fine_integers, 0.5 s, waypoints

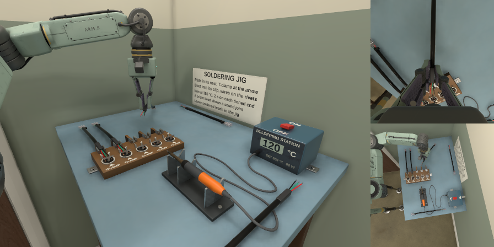R 650 214 97, -1 1 -100, 78 -62 -2, 10. Base. Camera 325 -343 283, 62 68 -38, 74 -68 0
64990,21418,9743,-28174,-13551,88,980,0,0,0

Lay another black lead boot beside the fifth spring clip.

64083,16146,9727,-23768,-20484,25,1,6,19,-3
